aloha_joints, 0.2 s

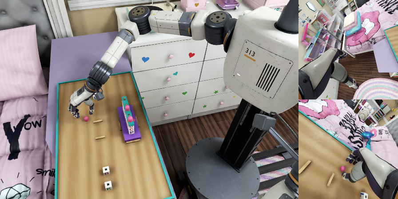R joints 70 69 -85 93 48 -56 65, 591 -453 804, 0 0 -100, 91 -42 0, 42, tips 15 18 124, 21 75 126, 4 75 126, -13 76 121, -27 78 110. L joints 85 49 -54 105 65 -98 45, 575 244 1093, 0 0 -100, -100 0 0, 96, tips 15 12 123, 21 -106 124, 4 -106 125, -13 -107 122, -28 -104 102. Torso joints 627. Base. Camera 779 212 1546, -45 -53 -72, -77 64 1
[1.482, 0.864, -0.943, 1.834, 1.140, -1.707, 0.793, 1.00, 0.015, 0.012, 0.123, 0.021, -0.106, 0.124, 0.004, -0.106, 0.125, -0.013, -0.107, 0.122, -0.028, -0.104, 0.102, 1.214, 1.205, -1.491, 1.630, 0.835, -0.969, 1.127, 0.43, 0.015, 0.018, 0.124, 0.021, 0.075, 0.126, 0.004, 0.075, 0.126, -0.013, 0.076, 0.121, -0.027, 0.078, 0.110, 0.627, 0.000, 0.000, 0.000]

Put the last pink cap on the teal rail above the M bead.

[1.482, 0.863, -0.944, 1.833, 1.139, -1.707, 0.793, 1.00, 0.015, 0.012, 0.123, 0.021, -0.106, 0.124, 0.004, -0.106, 0.125, -0.013, -0.107, 0.122, -0.028, -0.104, 0.102, 1.184, 1.192, -1.497, 1.613, 0.807, -0.942, 1.151, 0.29, 0.015, 0.028, 0.124, 0.021, 0.065, 0.126, 0.004, 0.065, 0.126, -0.013, 0.067, 0.121, -0.027, 0.071, 0.109, 0.627, 0.000, 0.000, 0.000]
